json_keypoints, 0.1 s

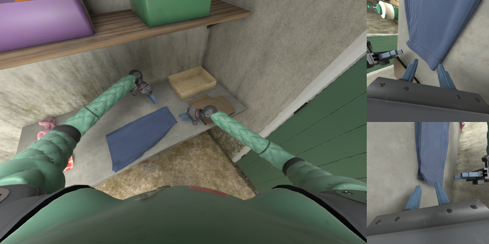R 645 10 885, 22 81 -54, 14 52 84, 34. L 760 205 918, -38 -53 -76, 61 48 -63, 49. Base. Head 0 55. Camera 135 1 1571, 57 0 -82, 0 -100 0
{"right": {"points": [619.4, -87.8, 949.7, 641.7, -4.4, 862.1, 649.0, 23.9, 907.6]}, "left": {"points": [804.8, 268.5, 1009.6, 780.5, 221.4, 896.6, 738.9, 188.6, 940.1]}, "base": [0.0, 0.0, 0.000], "head": [0.000, 0.960]}

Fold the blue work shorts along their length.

{"right": {"points": [619.6, -86.3, 944.2, 641.8, -2.9, 856.6, 649.2, 25.4, 902.1]}, "left": {"points": [846.9, 268.8, 979.0, 805.7, 217.1, 873.1, 770.9, 186.7, 923.7]}, "head": [0.003, 0.959]}
